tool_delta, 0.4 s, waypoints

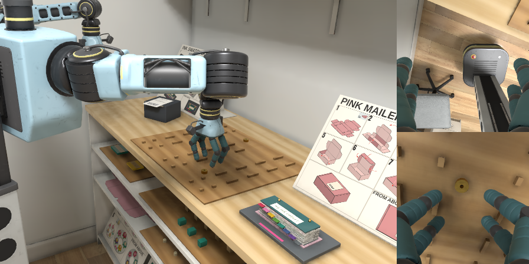R 49 486 1037, 2 100 2, -72 0 69, 47, tips 19 -31 131, 19 32 131, -19 32 131, -19 -32 131. L -364 301 1321, 0 100 0, 79 0 -62, 112, tips 19 66 131, 19 -66 131, -19 -66 131, -19 66 131. Base. Camera 538, 1 36 93, 100 -4 0

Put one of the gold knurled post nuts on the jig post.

R500499514500500500465t500514498i500482497m500482497r500518497 L500500500 B500500500
